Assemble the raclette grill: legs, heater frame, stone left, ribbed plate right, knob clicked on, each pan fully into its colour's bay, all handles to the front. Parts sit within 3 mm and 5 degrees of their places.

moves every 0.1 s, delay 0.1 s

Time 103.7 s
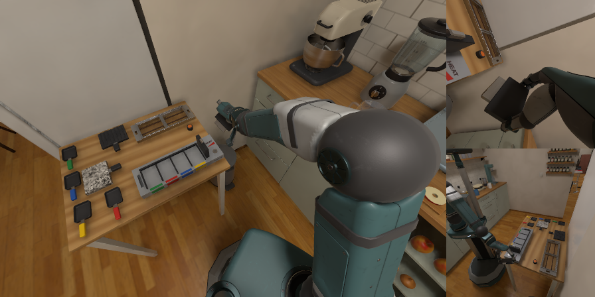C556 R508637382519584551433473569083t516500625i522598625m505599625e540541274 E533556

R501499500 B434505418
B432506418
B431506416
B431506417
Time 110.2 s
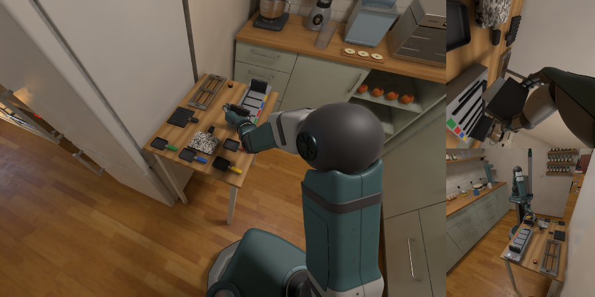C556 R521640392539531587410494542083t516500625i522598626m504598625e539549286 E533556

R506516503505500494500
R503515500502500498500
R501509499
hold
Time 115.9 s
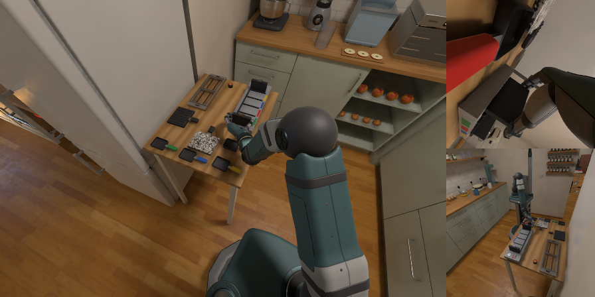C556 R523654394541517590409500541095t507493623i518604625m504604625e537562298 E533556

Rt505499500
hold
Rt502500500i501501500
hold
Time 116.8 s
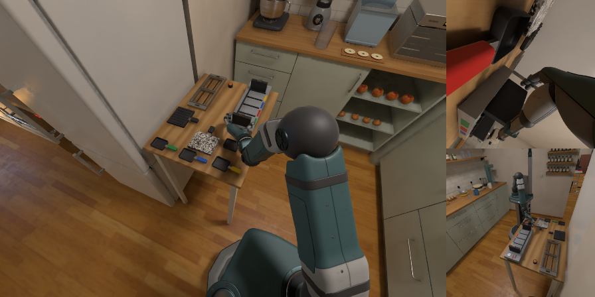C556 R522653392540517590408500540096t515489623i521604625m504605625e537560297 E533556

R493482484498499503500
R495480495496500508500
R496476507494502513500
R497471516491504518500
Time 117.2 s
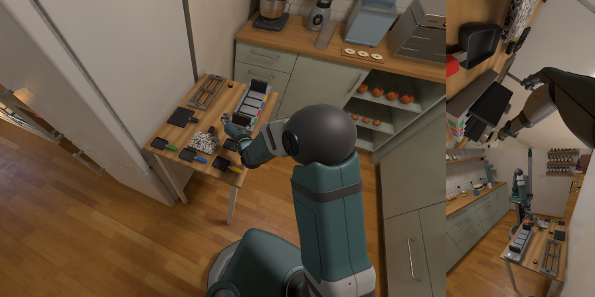C556 R519646386537521590408496538096t515489623i521604625m504605625e537553290 E533556

R498465521489506522500
R498461523489507523500
R498465521490506521500
R498472518492506518500
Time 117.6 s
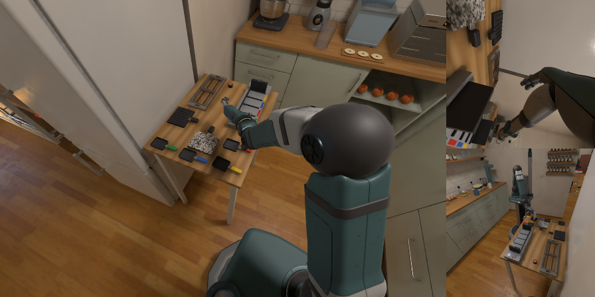C556 R518632394533545583416475548096t515489623i521604625m504605625e540546282 E533556

R499481512495504512500
R500488507497502507500
R500494503
R500498501500500501500
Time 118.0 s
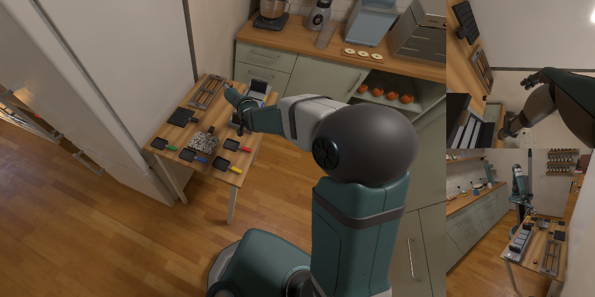C556 R517624399528558576425464555096t515489623i521604625m504605625e542544279 E533556

hold
R500500500500500500500
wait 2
Ri499500500m500493500
Rt500499500i497501500m500474495
Ri495501499m501450476
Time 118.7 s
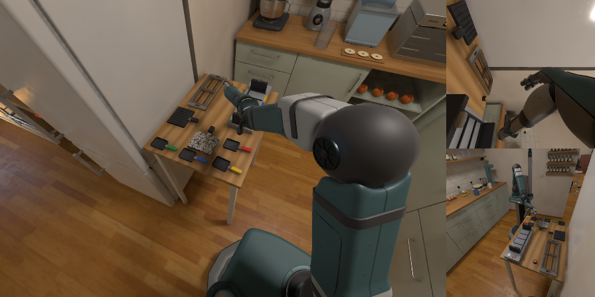C556 R517623400528558576425463556096t515489623i521605625m504601625e542543279 E533556

Ri495501499m502449455
Rm502468460
hold
hold
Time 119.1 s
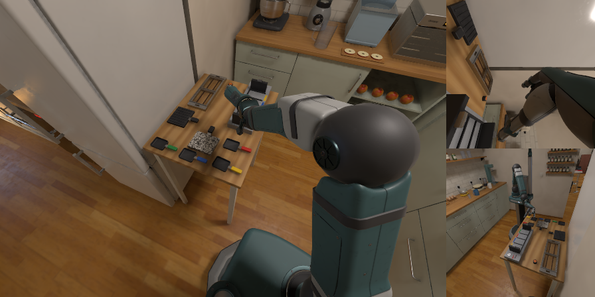C556 R517623400528558576425463556071t515488623i515603625m506545582e542543279 E533556

Rm500499494
B501500501
B509500507
B523500519
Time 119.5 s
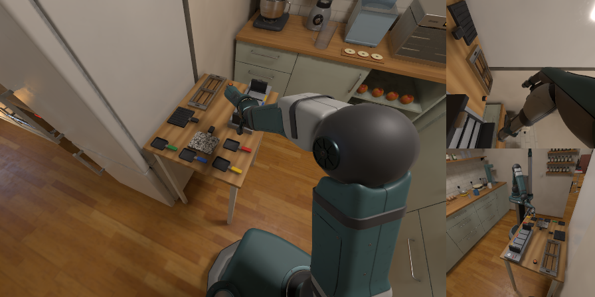C556 R517623400528558576425463556070t515488623i515603625m506544575e542543279 E533556

R500501502 B538501534
R500502502 B550502544
B555503548
B554502546
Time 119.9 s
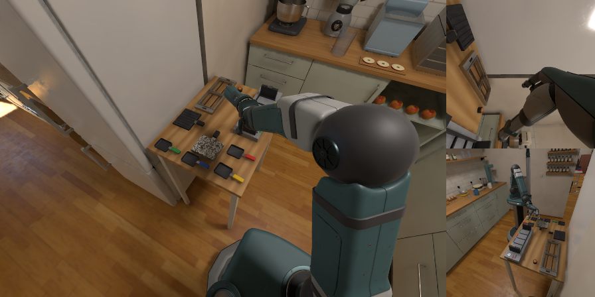C556 R517623400528558576425463555070t515488623i515603625m506543574e541544277 E533556

B548502540
B537501531
B521501518
R500498498
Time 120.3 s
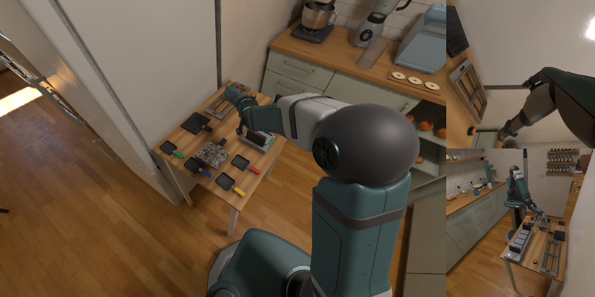C556 R517624399528559576425463556070t515488623i515603625m506543574e541543278 E533556

hold
hold
hold
hold
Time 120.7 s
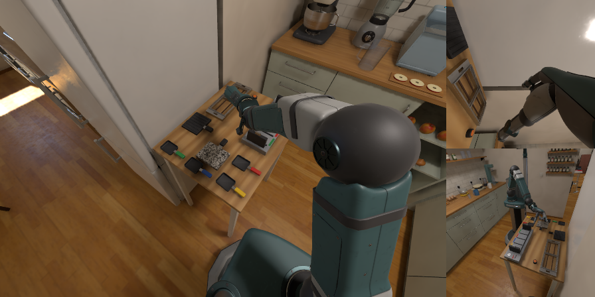C556 R517623400528558576425463556070t515488623i515603625m506543574e542543279 E533556

hold
R500501502499501502500t500504501i500495501
R500503506497502506500t500511501i500487501
R500506512495504511500t500515501
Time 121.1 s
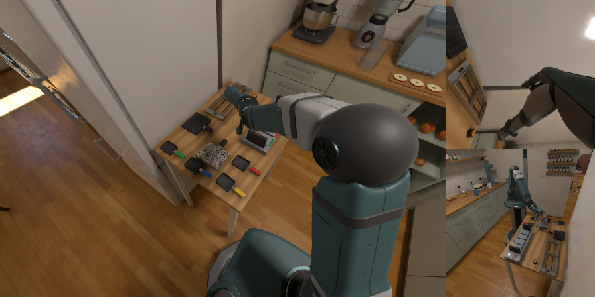C556 R517624400527560575427462557066t515490624i515598626m506543574e542544280 E533556

R499509517493506516500t500513500
R499512522491509522500t500511500i500493499
R500514526489511526500t500512500i500490500
R500516528489512527500t500513500i500489500
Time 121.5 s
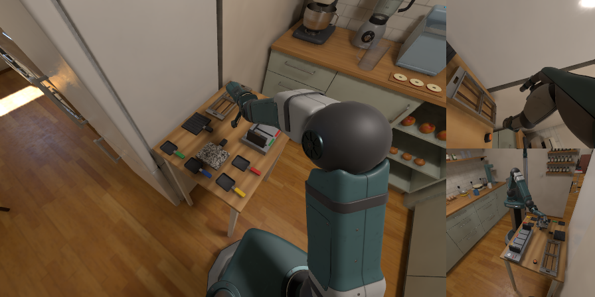C556 R516629408516574565446452569043t515507624i515586626m506543574e541548285 E533556

R500517529489512527500t500511500i500489500
R500517529489513528500t500509500i500489500
R500517528489514528500t500508500i500494500
R501517528490514528500t500502500i500495500
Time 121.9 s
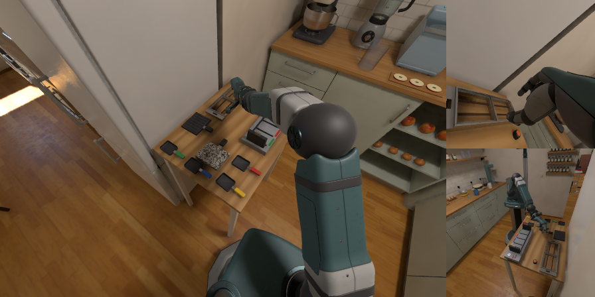C556 R515637420493586550481450584023t515520625i515573626m506543574e541557295 E533556

R501518528490515527500t501503500
R501518528490515527500t501504499i501492499
R501518528490516527500t500501500i500498500
R502519528491517527500t500501500i500501500
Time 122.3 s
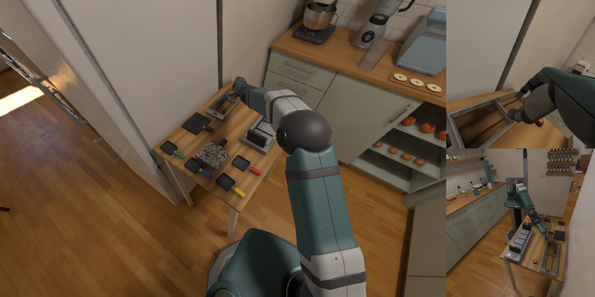C556 R515645432468586541520464591016t515525624i516567625m506543574e541570305 E533556

R502519527491517526500i499503500
R502518525492516524500
R502517521493514520500
R502520516495511515500
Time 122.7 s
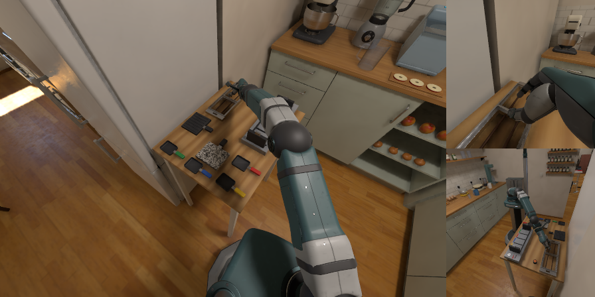C556 R514652443447575540550489586017t515524624i515569625m506543574e541587313 E533556

R502524511497507510500
R501521505499504505500
R501515501
R501507500
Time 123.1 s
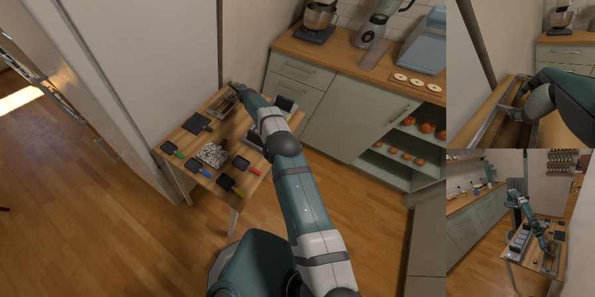C556 R514661447442569542559500581017t515525624i515569625m506543574e541601316 E533556

hold
R500500500
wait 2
R499504500500500500500
R498509500
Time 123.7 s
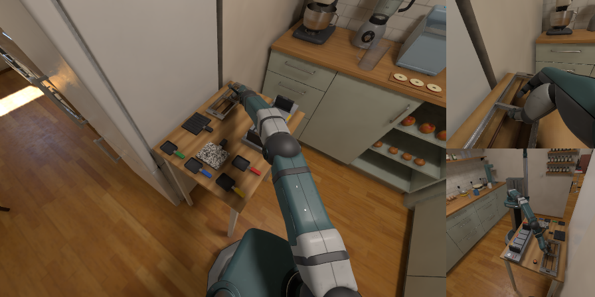C556 R514662447442569542559500581017t515525624i515569625m506543574e541603316 E533556

R498513500
R499513500
R500512500
R500510500
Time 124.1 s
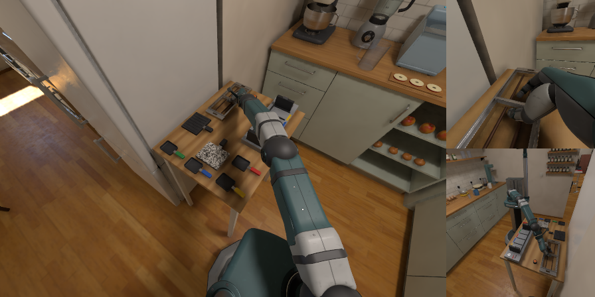C556 R514668447442569542558500581017t515525624i515569625m506543574e541607317 E533556

hold
hold
Rt500505500i500495500
hold
R500501499t500505500i500495500
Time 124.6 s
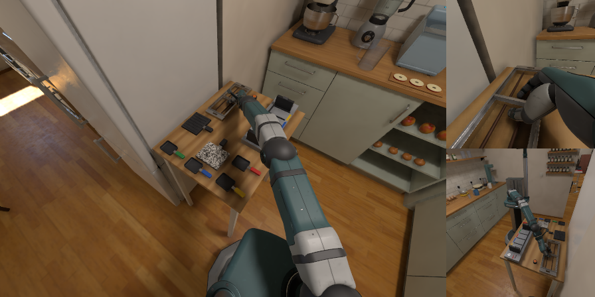C556 R514670447442569542558500581016t515525624i515569625m506543574e541609317 E533556

Rt500504500i500495500
R500501500t499504500i500495500
Rt499504500i500494500
Rt500504500i500499500
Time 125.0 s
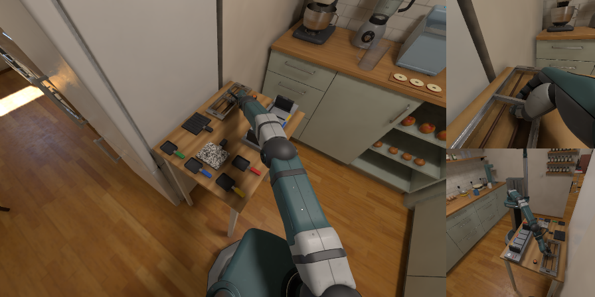C556 R514670447442569542558500581007t515531624i515563626m506543574e541609317 E533556

Rt500505500
Rt500504499i501493498
Rt501509497i502486496m500500498
Rt502515494i503481493m500500497
Rt502516494i503481493m500500497
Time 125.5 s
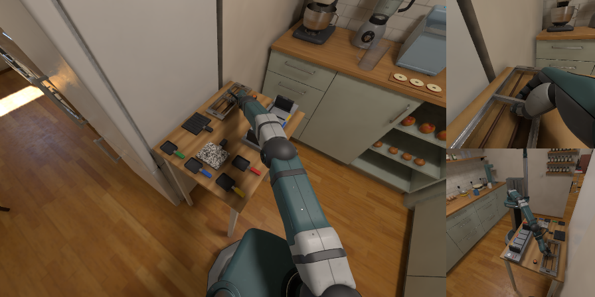C556 R514670447442569542558500581003t515534625i516560626m506543573e541609317 E533556

Rt501517494m500500497
Rm500500497
Rt501515495i503485495m500500497
Rt501509497i502490497m500500497
Rt500508498i501492498m500500497
Rm500500497
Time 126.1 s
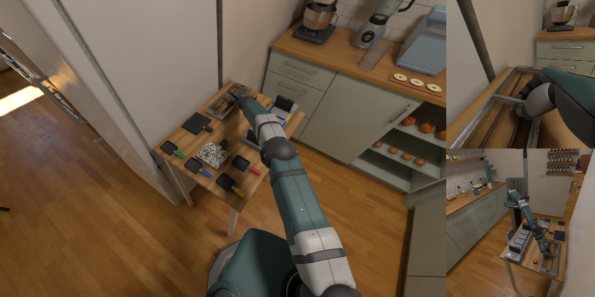C556 R514670447442569542558500581003t516534624i516559626m506544567e541609317 E533556

R500496500m500500497
R500491500
R498486498m500501498
R495483495501499500500t502510497i502489497
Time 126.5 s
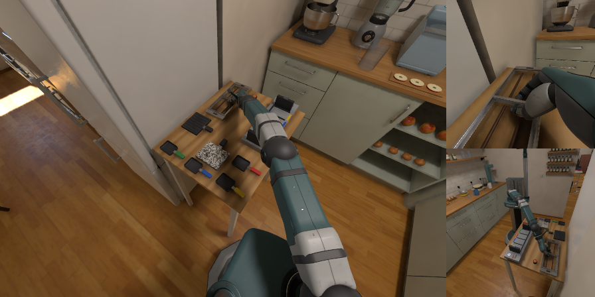C556 R514668447442569542558500581004t514533624i515560626m506544564e541608316 E533556

R488482487501498500500t503512496i502487496
R481484477500497500500t503514496i502486495
R473481467500496501500t504515495i503485494
R468479459501495501500t504517494i503483493
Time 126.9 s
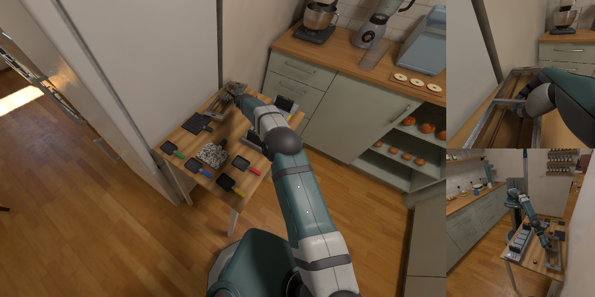C556 R507662440440569540556500583003t513534624i516559626m506545563e539595314 E533556

R466477455501494500500t504518494
R465477452500493500500
R466476451500493500500
R468476450500494501500
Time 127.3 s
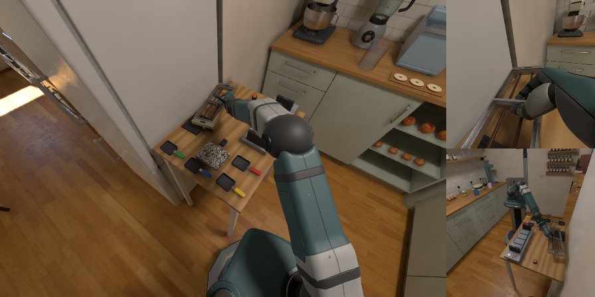C556 R493653420436568536548499588003t514534624i516559626m506545563e534574305 E533556

R470477450500494501500
R471477450500493500500
R473476449500493500500
R476476449500494501500
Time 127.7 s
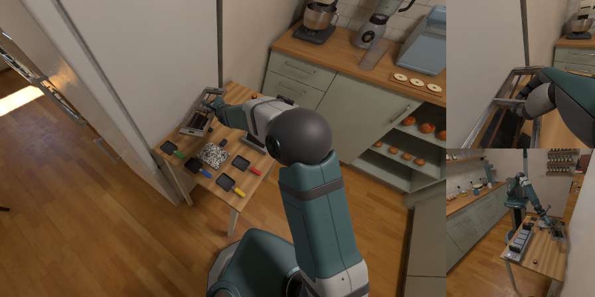C556 R481643399433568531540498592003t514534624i516559626m506545563e531558293 E533556

R478477450500494501500
R480478452500494501500
R484481458500494500500t505518494
R488484466500495500500
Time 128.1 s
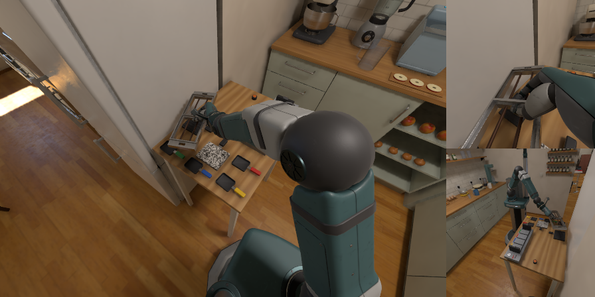C556 R473634378430567525532498595003t514534624i516559626m506545563e531545279 E533556

R491488476
R494492485500498501500
hold
hold
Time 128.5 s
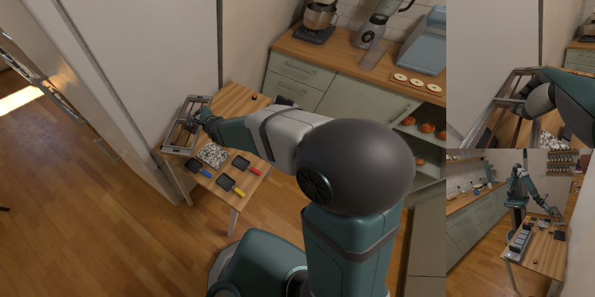C556 R470630370429566523528498596003t514534624i516559626m506545563e533540271 E533556

hold
R500499499
B499500499
B492500490
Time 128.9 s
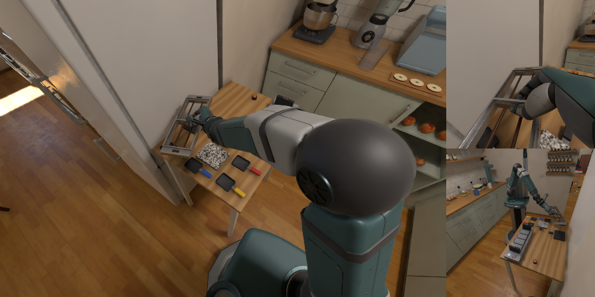C556 R470630369429566522528498596003t514534624i516559626m506545563e533540271 E533556

B479500473
R501498499 B465501459
R500497497500500500500 B457501452
R500498499 B454501448
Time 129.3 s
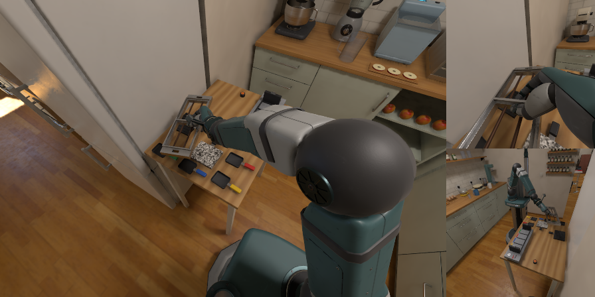C556 R470630369429566522528498596003t514534624i516559625m506545563e533540272 E533556

R501499500 B457501449
B465501457
B478500473
R500499501 B494499491
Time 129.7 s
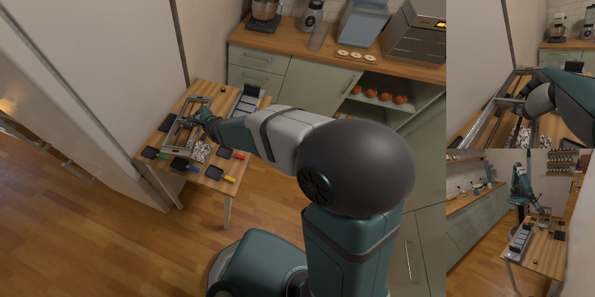C556 R470630370429566522528498596003t514534624i516559625m506545563e533540272 E533556

R499500501t506518493i503484494 B509499495
B522499488
B535499477
R503499501 B546498469
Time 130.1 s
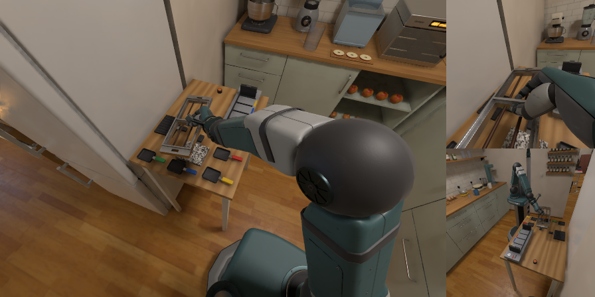C556 R470630370429566522528498596003t516534624i516559626m506545563e532540269 E533556

B554497466
Rt502518494 B559497466
B563497467
B563497468
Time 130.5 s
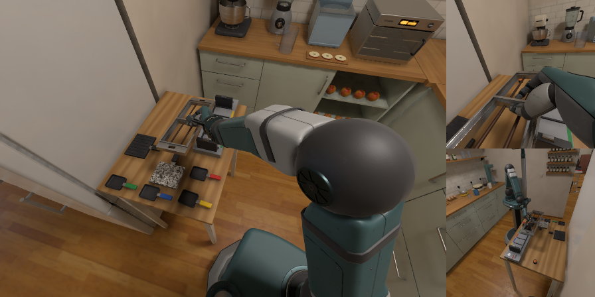C556 R470630369429566522528498596003t517534624i516559626m506545563e530540268 E533556

B560497470
B554498473
B546498478
B536498483
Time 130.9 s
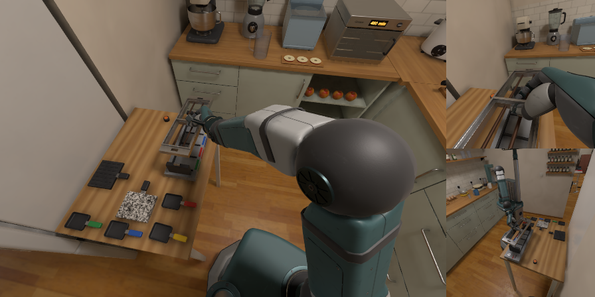C556 R470630369429566522528498596003t516534624i516559626m506545563e531540268 E533556

R499498498 B523499489
B510499498
hold
hold
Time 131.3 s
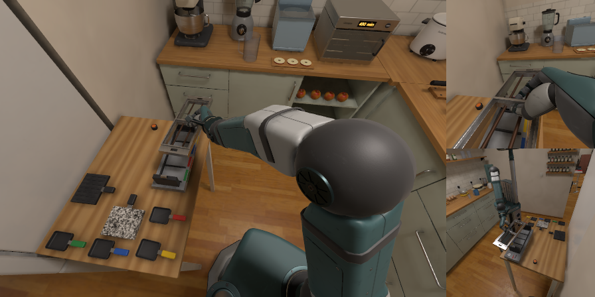C556 R469630369428566522528498596003t516534624i516559626m506545563e533540270 E533556

hold
hold
hold
hold
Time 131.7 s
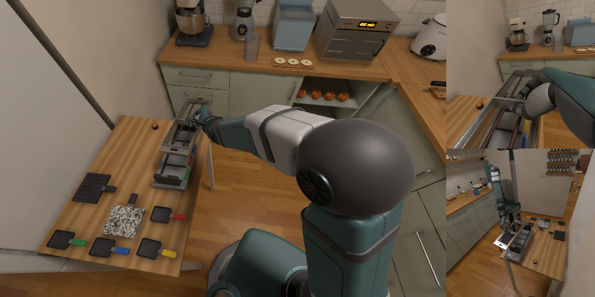C556 R470630369429566522528498596003t516534624i516559626m506545563e533540270 E533556

hold
R498500497 B500500500
R493501492501498501500
R486503485502497502500
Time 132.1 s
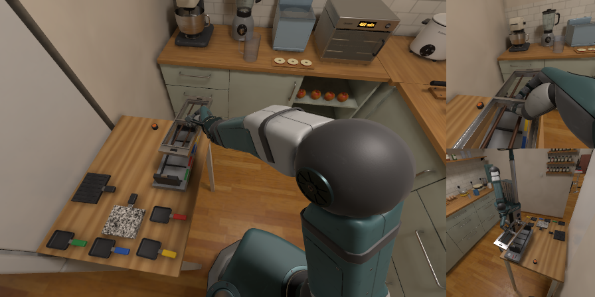C556 R469630369428566522527498596003t516534624i516559626m506545563e532540270 E533556

R480505479502496502500
R477506475502495503500
R477508474502495503500
R482512479501495502500
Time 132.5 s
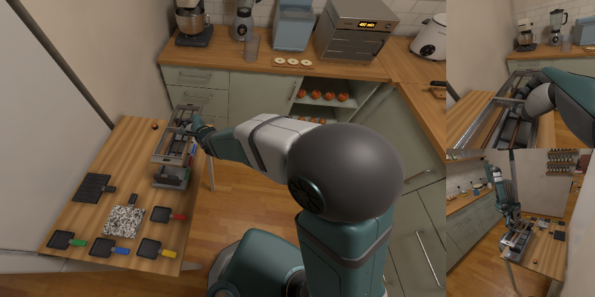C556 R460633360425563519521496598003t516534624i516559626m506545563e530541269 E533556

R488515485501497502500
R493514492
R497511496
R499505499
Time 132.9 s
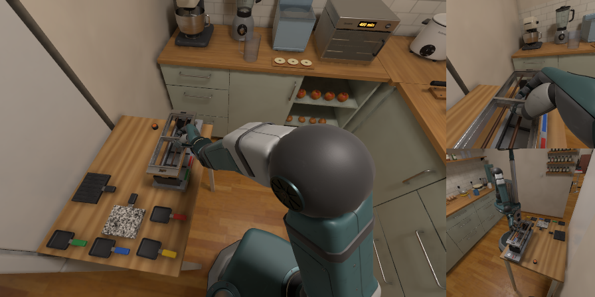C556 R455639355423561517518495598003t516534624i516559626m506545563e526543271 E533556

hold
R501499499500500500500
R501499499
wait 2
R500502500
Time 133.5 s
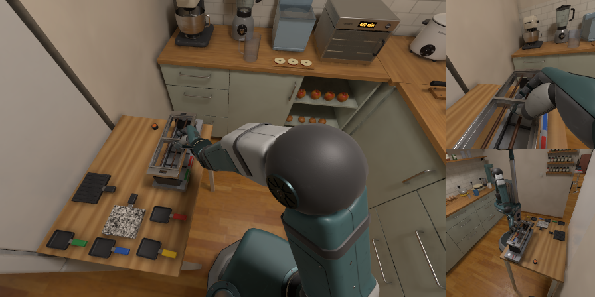C556 R455640355423561517518495598003t516534624i516559626m506545563e525544272 E533556

R499505500
R499506500
R500506499
R501506499
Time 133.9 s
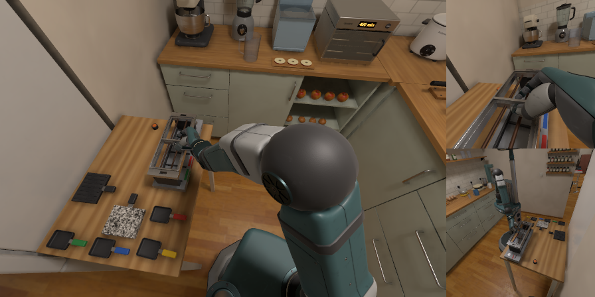C556 R455642355423561517517495598003t516534624i516559626m506545563e524545273 E533556

R501506499
R500505500
R500504500
R500502500
